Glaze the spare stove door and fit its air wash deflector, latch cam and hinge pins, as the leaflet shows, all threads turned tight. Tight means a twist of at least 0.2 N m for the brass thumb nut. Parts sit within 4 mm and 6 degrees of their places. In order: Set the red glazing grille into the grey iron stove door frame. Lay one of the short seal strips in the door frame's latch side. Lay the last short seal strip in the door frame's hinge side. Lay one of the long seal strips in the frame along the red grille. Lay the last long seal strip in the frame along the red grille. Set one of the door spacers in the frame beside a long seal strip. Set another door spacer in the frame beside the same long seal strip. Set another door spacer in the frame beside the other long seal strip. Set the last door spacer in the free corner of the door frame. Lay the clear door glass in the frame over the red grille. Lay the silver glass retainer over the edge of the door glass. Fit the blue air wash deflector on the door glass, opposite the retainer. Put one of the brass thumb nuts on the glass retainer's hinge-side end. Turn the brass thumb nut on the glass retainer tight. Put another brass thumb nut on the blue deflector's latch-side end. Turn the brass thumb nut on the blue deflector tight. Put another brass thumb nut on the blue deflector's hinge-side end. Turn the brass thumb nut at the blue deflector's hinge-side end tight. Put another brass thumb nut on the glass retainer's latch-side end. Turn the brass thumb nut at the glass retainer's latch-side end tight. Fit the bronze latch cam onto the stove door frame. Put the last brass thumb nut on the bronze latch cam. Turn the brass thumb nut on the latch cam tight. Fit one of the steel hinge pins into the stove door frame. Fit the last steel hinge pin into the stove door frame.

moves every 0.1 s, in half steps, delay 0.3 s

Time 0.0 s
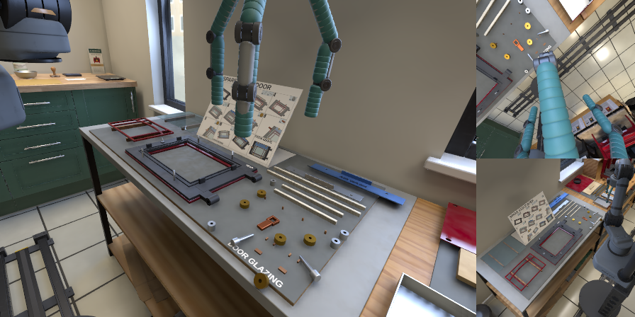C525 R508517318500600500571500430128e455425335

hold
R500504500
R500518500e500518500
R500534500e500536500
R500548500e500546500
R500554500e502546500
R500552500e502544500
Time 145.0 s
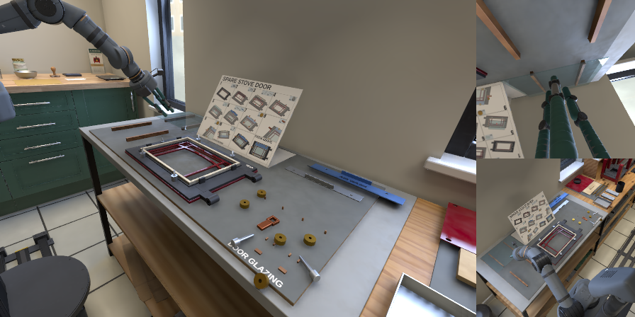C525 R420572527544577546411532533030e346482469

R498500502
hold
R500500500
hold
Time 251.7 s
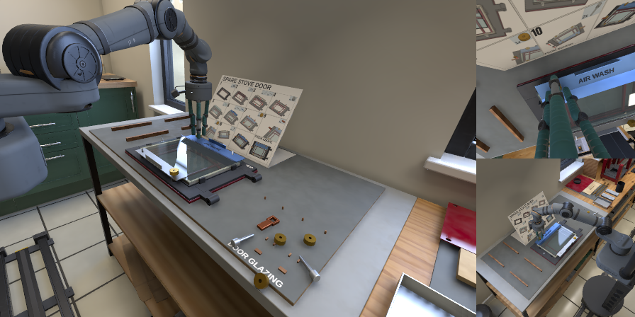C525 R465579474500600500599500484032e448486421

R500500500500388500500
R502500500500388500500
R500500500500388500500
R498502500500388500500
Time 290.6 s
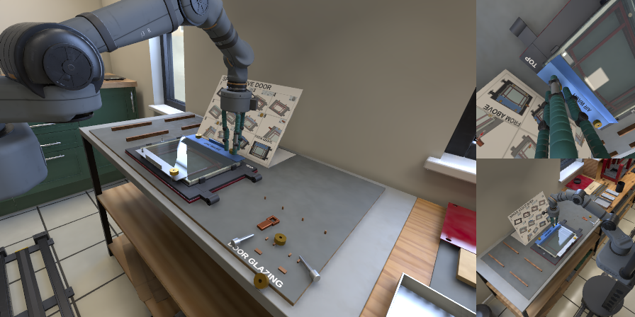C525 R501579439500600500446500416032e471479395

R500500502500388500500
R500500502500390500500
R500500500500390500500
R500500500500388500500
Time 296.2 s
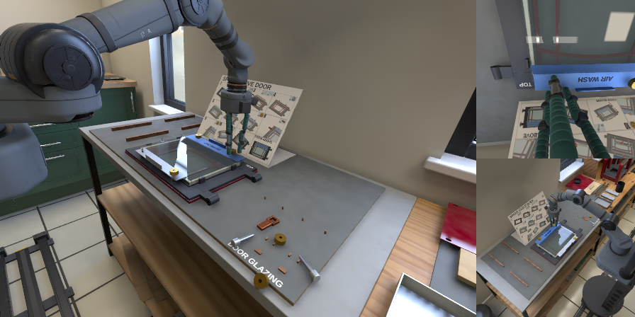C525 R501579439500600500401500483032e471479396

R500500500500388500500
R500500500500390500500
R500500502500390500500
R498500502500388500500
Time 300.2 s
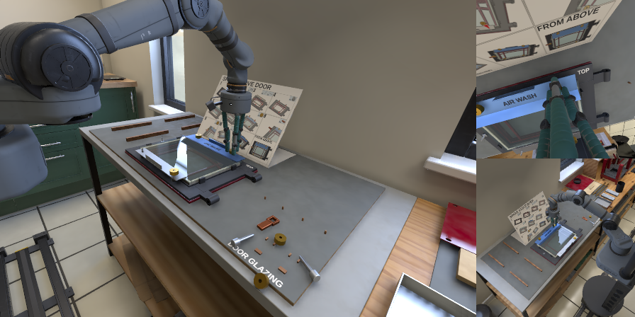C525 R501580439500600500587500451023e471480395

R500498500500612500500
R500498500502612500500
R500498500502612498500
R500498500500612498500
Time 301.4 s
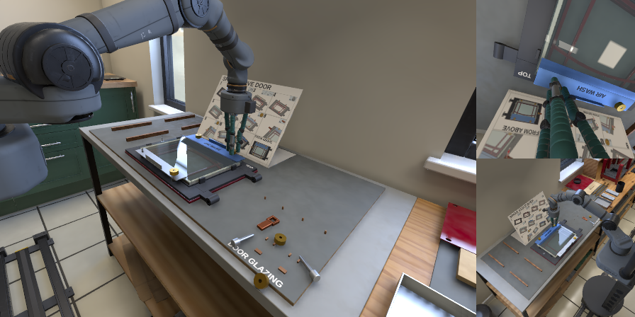C525 R501580439500600500401500487023e471479396

R498498500500520500509
R500500498500438500500
R500500498500396500500
R500500500500388500500
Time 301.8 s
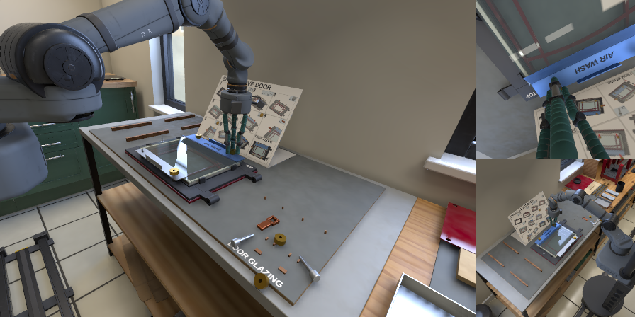C525 R501579439500600500416500554028e471478396

R500500500500388500500e502506496
R500500500500388500500
R502500498500388500500
R500500500500388500500
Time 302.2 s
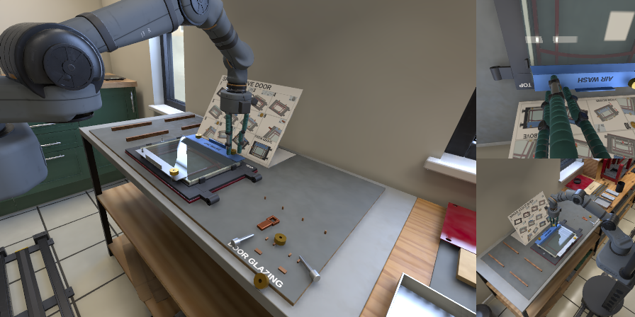C525 R501579439500600500401500483032e471479396

R500502500500388500500
R500500500500390500500
R500500500500390500500
R500500500500388500500
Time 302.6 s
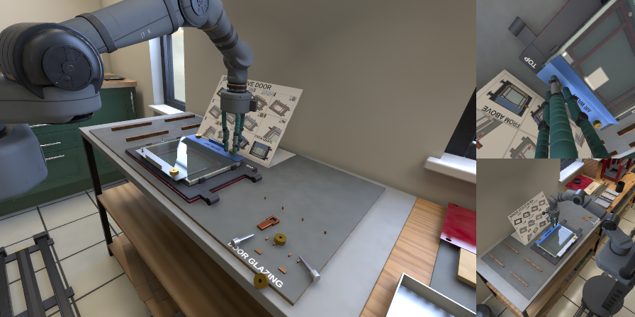C525 R501579439500600500446500416032e471479395

R500500500500388500500e502506496
R500500500500388500500
R500500500500390500500
R500500500500390500500
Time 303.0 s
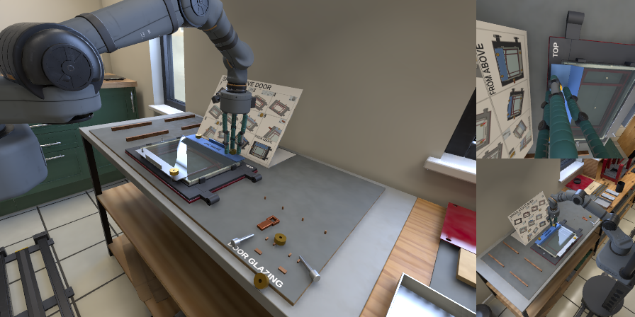C525 R501579439500600500526500403032e471480395

R500500500500388500500
R500500500500388500500
R500498500498388500500
R500500500498390500500
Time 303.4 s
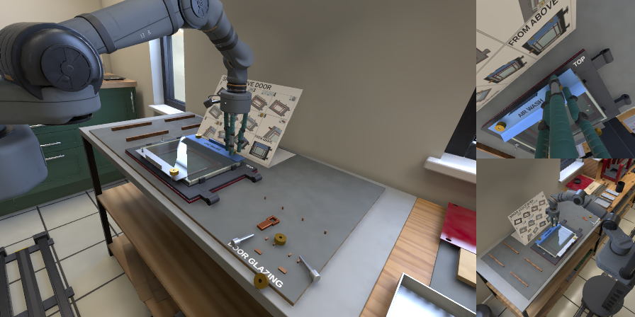C525 R501579439500600500589500454032e471480395

R500500500500390500500
R500500500500388500500e499504494
R500500500500388500500
R500500500500388500500
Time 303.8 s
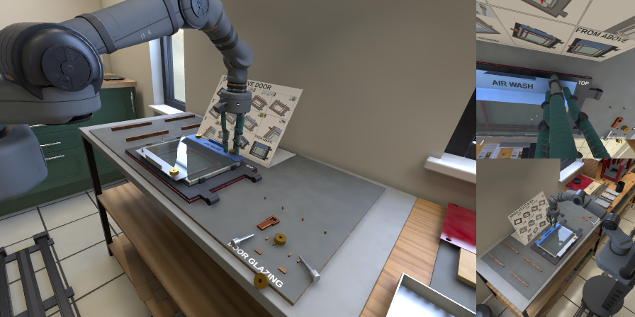C525 R501579439500600500597500524032e472480395

R500500500500390500500
R500500500500390500500
R500500500500388500500
R500500500500396500500
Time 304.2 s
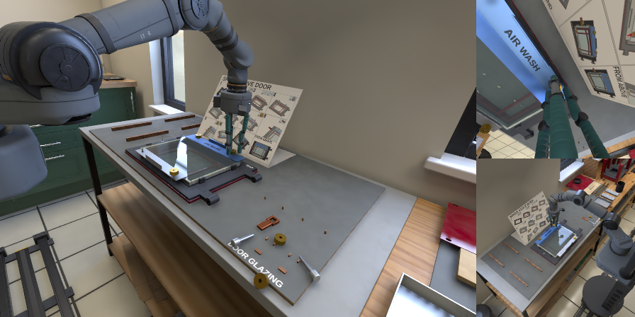C525 R501579439500600500538500593032e472481394

R500500500500434500500
R500500500500476500500
hold
hold
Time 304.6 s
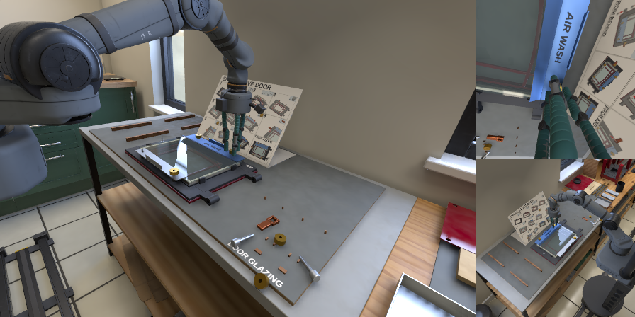C525 R501579439500600500463500593032e472481395

R500500500500546498484
R500500500500592498500e498502498
R500500502500612500500
R500500500500614500500
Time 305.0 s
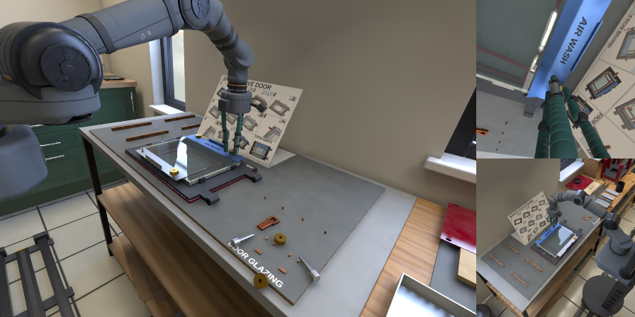C525 R501579439500600500462500593032e472480395

R500500502500612500500
R500500502500612500500
R500500502500610500500
R500500502500610500490e500502498
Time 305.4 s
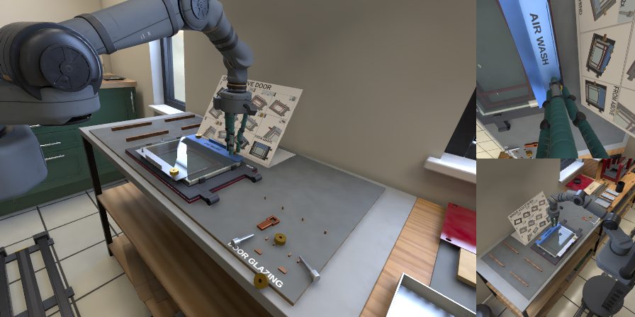C525 R501579439500600499542500591024e471481395

R500500502500612500500
R500500500500612500500
R500500500500612500500
R500500500500610500500
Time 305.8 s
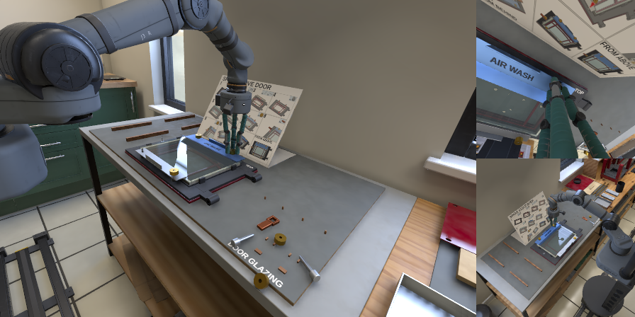C525 R501579439500600499595500531023e472481395

R500500500500612500500e500500496
R500500500500612500500
R500500500500612500500
R500500500500612500500
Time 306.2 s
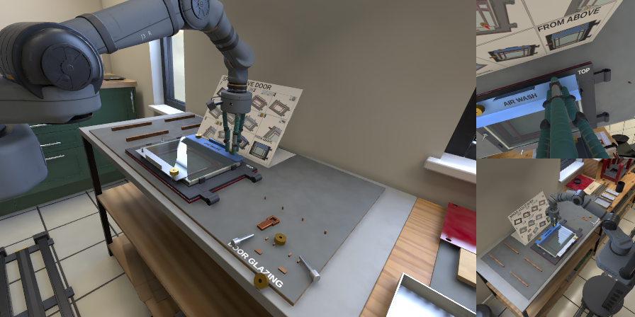C525 R501580439499600499587500451023e472481395

R500500500500612500500
R498500500500612500500e500500498
R498500500500610500500
R498500500500612500500
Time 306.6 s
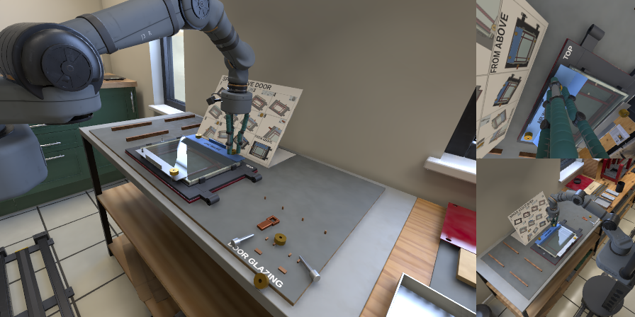C525 R501580439499600500522500402023e472480395

R498500500500612500500
R498500500500612500500
R498500500500612500500
R498500500500612500500e500502502
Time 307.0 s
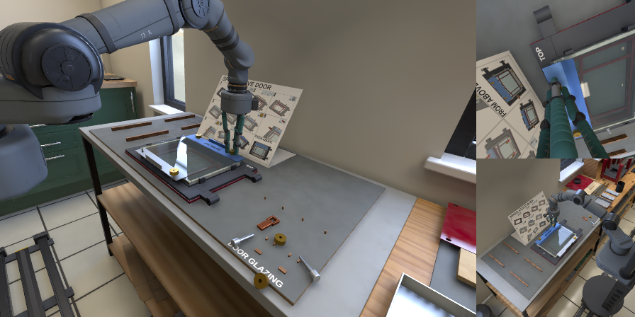C525 R501580439500600501443500418023e472479395

R498500502500612500500
R498500502500612500500
R498500502500612500500
R498500502500596500510
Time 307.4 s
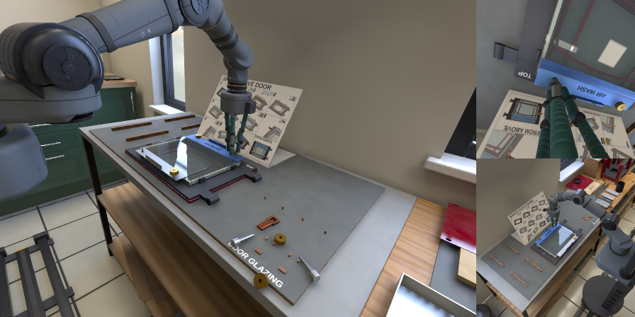C525 R501580439500600501401500486023e471479395

R498500502500518500509
R498500502500436500500
R502500500500396500500
R502500498500388500500e503506494
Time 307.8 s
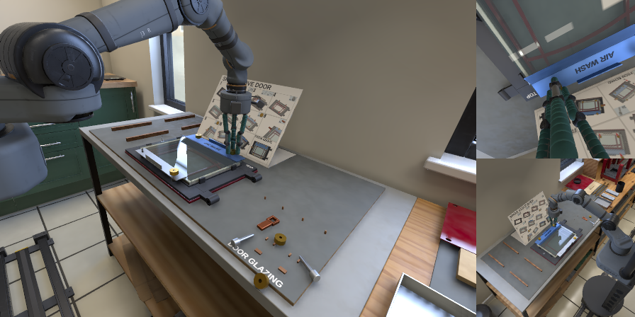C525 R501580439501600500416500554026e471478396

R502500498500388500500
R500500500500388500500
R500500502500390500500
R500500500500390500500
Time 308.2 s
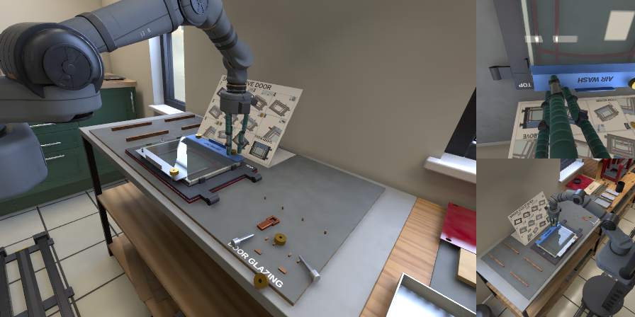C525 R501580439500600501401500483032e471479395

R500500498500388500500
R500500498500388500500
R500500500500388500500
R500500502500388500500e502508498
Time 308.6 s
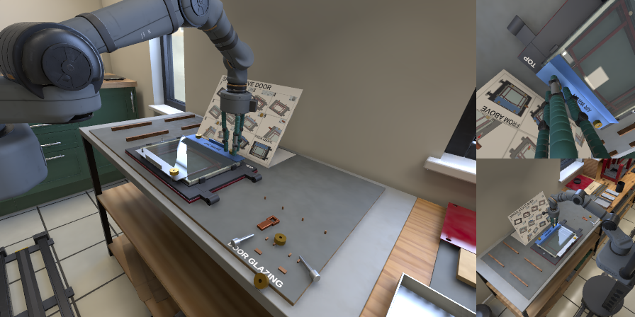C525 R501580439500600501446500416032e472479395

R500500500500390500500
R500500500500390500500
R500500500500390500500
R500500500500390500500
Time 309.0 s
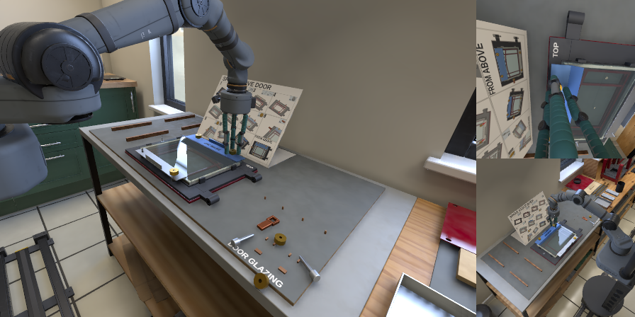C525 R501580439500600500526500404032e472480395

R500500500500388500500
R500500500500388500500
R500500500498388500500
R500500500498388500500
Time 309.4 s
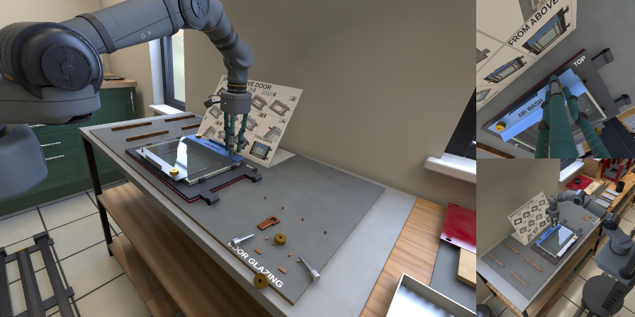C525 R501580439500600500589500453032e472480395

R500500500500390500500e500504496
R500500500500388500500
R500500500500388500500
R500500502500388500500
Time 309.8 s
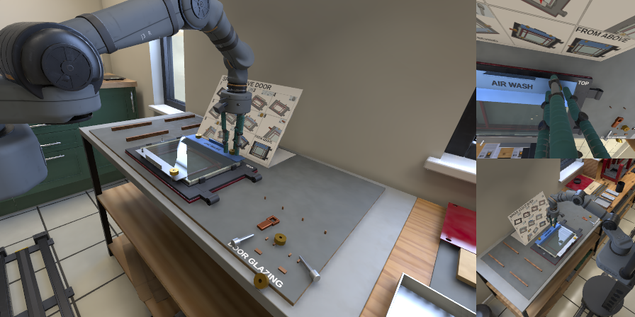C525 R501580439500600499594500534032e472481395

R500500500500390500500
R500500500500390500500
R500500500500388500500
R500500500500396500500
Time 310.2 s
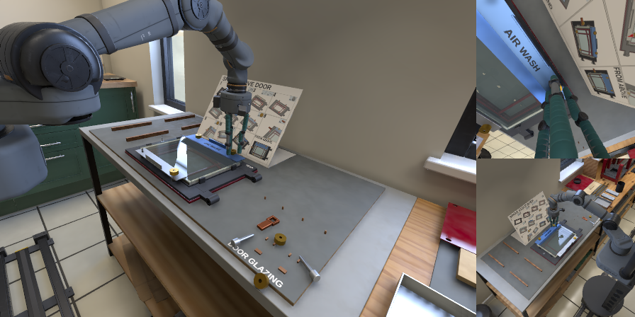C525 R501580439500600500538500593032e471481395

R500500500500436500500
hold
R500500500500498500500
R500500500500500500500
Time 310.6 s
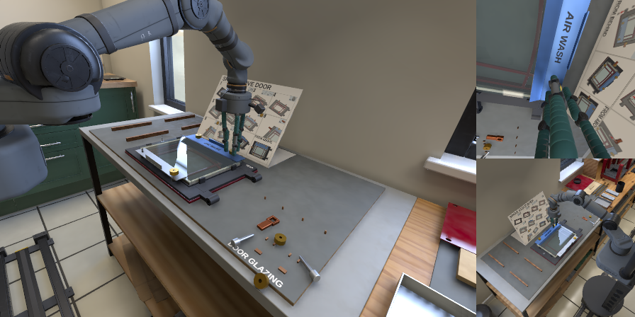C525 R501580439500600500463500593032e471480395

hold
R500500500500508500481
R500500500500546500500e499504494
R500500500500588500500
R500500500500608500500
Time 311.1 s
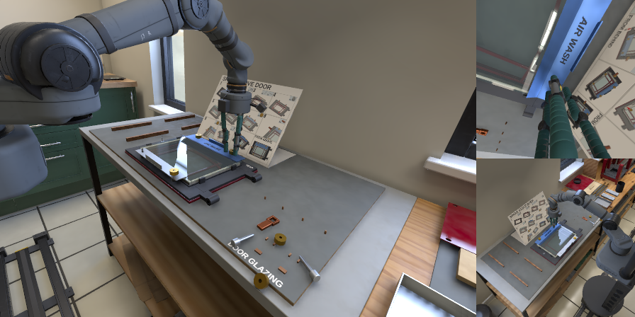C525 R501580439500600500460500591032e472480395

R500500502500612500500
R500500502500612500500
R500500502500610500500
R500500502502612500500
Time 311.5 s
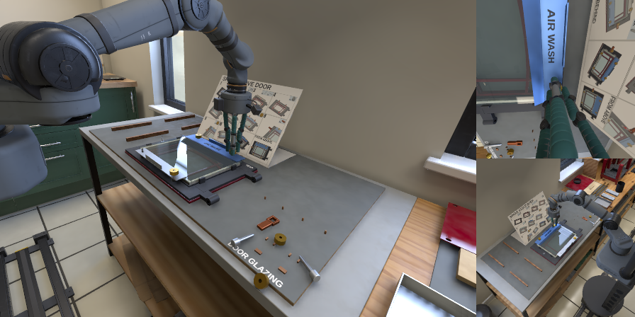C525 R501580439500600500522500598024e472481395

R500500502502612500500e502504496
R500500502500612500500
R500500502500612500500
R500500502500610500500
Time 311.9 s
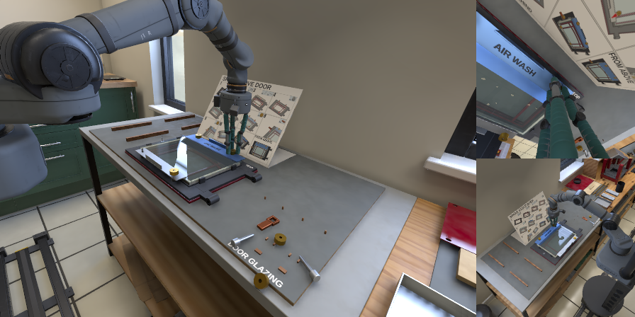C525 R501580439500600500587500550023e472481395

R500500500500612500500
R500500500500612500500
R500500500500610500500
R500500500500612500500
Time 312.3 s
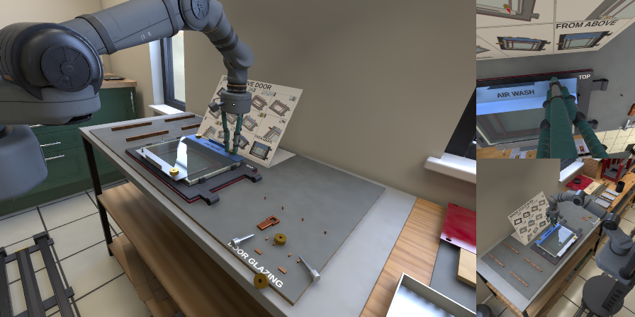C525 R501580439500600500595500470023e472481395

R500500500500612500500e500500496
R500500500500612500500
R500500500500612500500
R500500500500610500500
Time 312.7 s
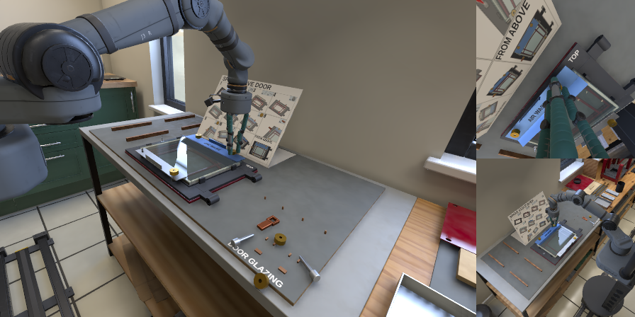C525 R501580439500600500551500414023e472480396

R500500500500612500500
R498500500500612500500e500500500
R498500500500612500500
R498500500500612500500
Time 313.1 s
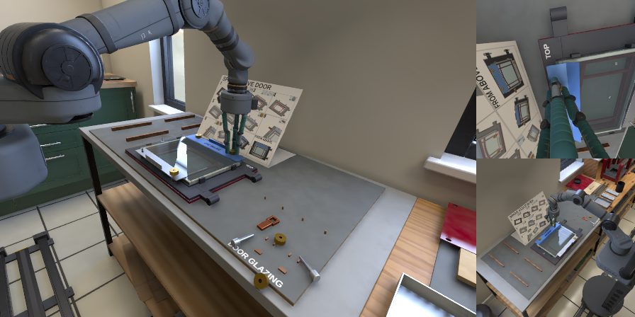C525 R501580439500600500462500408023e472480396

R498500500500608500500
R500500500500500500500
hold
R500500500
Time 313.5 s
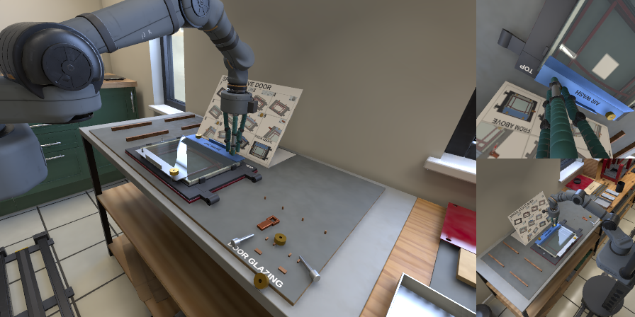C525 R501580439500600500406500466023e472479396

hold
hold
R500500500500502500500
R500500500500510500500
